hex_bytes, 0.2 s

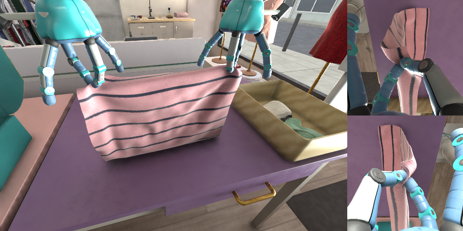R 135 128 347, 0 100 -1, -49 -1 -87, 0, tips 0 -6 120, 75 0 122, 0 6 120, -75 0 122. L -160 126 270, 0 100 1, -87 -1 50, 0, tips 0 0 122, 75 0 122, 0 -12 121, -75 0 122. Base. Head -15 38. Camera 1197, 0 62 79, 100 0 0

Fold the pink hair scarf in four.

8988958C9800800800FFF80080080080080080080080080080080080089A7688C8800800800FFF800800800800800800800800800800800800800800800800800
